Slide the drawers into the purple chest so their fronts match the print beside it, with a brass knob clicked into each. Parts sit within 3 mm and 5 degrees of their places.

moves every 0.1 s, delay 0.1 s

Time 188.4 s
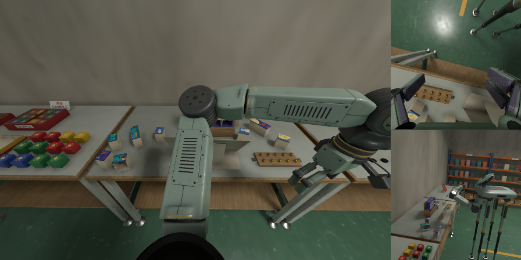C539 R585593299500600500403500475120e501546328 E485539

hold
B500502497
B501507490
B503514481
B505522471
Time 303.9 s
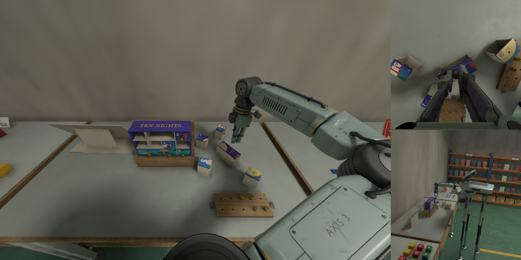C539 R544605367499600499504499400011e576550283 E511539

R481502573501533499500e453506562
R484503565501532499500e452509554
R487505556502530499500e455513546
R492510537502522499500e469511529
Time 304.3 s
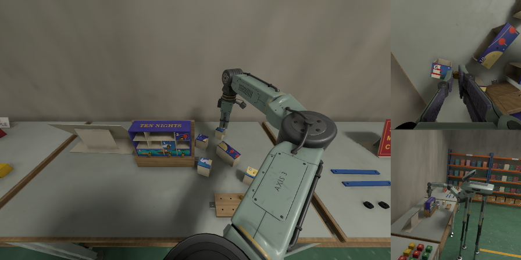C539 R537606395499600499459498409011e558552309 E511539

R496512521501514499500
R500509509501507499500
hold
hold
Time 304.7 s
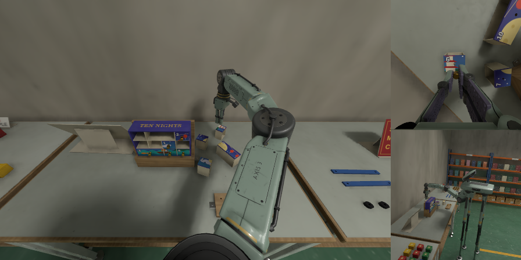C539 R534609406500600500440500420011e549556317 E511539

hold
R506504497
R511508494
R510511495
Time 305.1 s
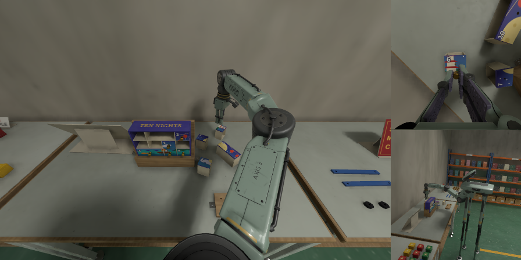C539 R536610406501600500439501420011e551556316 E511539

R503511498
R500511500
R500510500
R501506500
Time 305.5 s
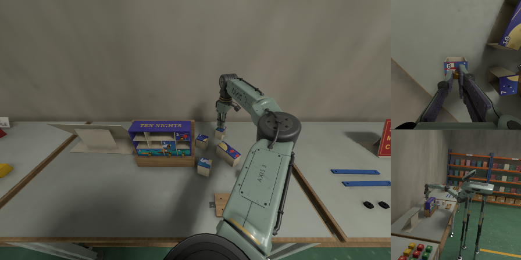C539 R538614405500600500439500420011e552558315 E511539

hold
hold
hold
R500503500
R500507500
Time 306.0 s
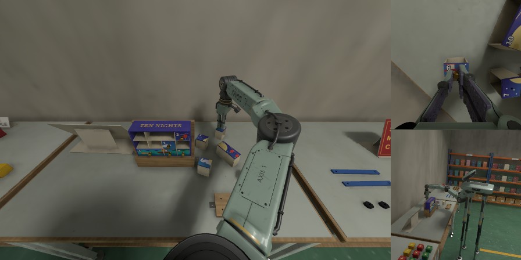C539 R538616405500600500439500421011e553559315 E511539

R500509500
R500512500
R500513500
hold
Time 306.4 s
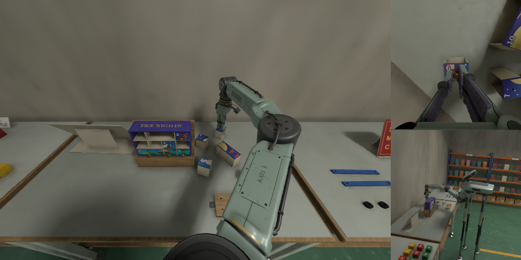C539 R538617405501600501439501420011e553560316 E511539

hold
R500499500e498496500
R500487500e496490499
R500476500
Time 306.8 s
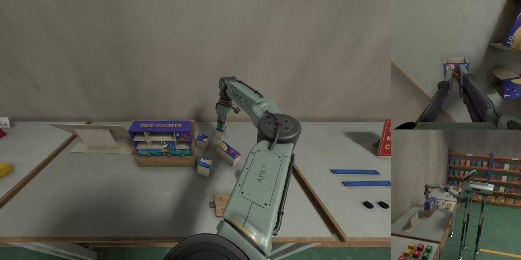C539 R538616405500600500439500421011e553559315 E511539

R499470499
R500469499
R500469499
R500474499
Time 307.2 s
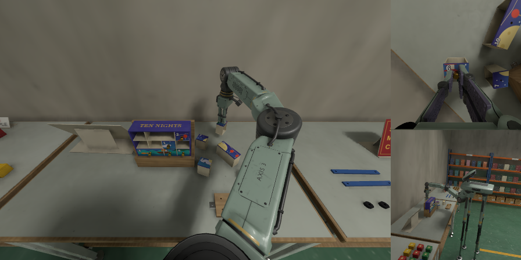C539 R538604404500600500439500421011e551554315 E511539

R499482500
R500492501
hold
hold
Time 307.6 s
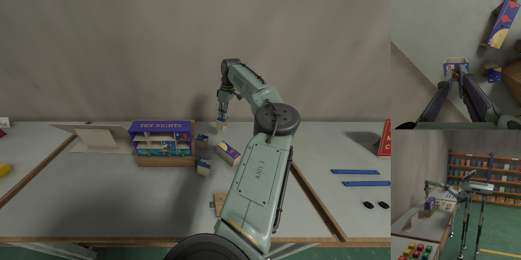C539 R537598404500600500439500420011e548552316 E511539

hold
B498498500
B492493500
B483485500
B474476500
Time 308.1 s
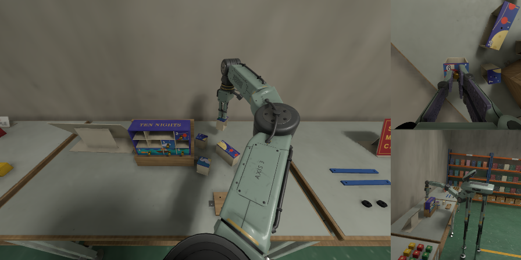C539 R538598404500600500439500420011e548552316 E511539

B466469500
B461464500
B457461500
B456459500
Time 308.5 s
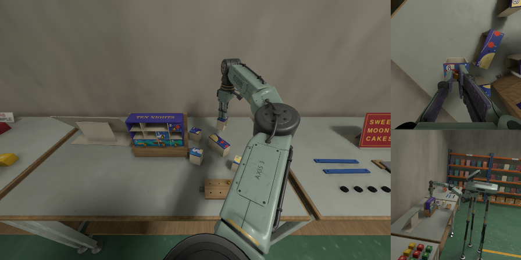C539 R538598404500600500439500421011e547552318 E511539

B457461500
B460463500
B465467500
B472474500
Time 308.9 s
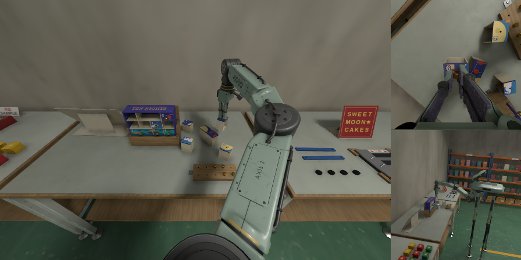C539 R538598405500600500439500420011e547552318 E511539

B479481500
B489490500
hold
hold
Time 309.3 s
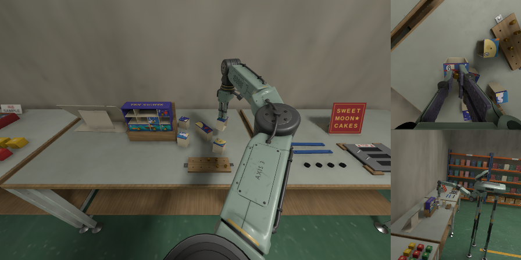C539 R538598405500600501439501421011e548552316 E511539

hold
hold
hold
hold
